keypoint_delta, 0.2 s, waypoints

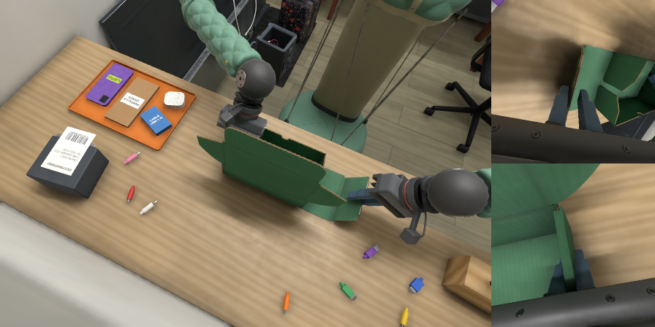R 2 654 327, -23 85 -47, -91 -2 41, 9. L 306 626 202, -47 86 22, -78 -51 36, 16. Base. Camera 677, 5 91 42, 100 -6 0

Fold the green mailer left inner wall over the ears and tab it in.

R503505501492498498501498494 L498504501500501499500501499
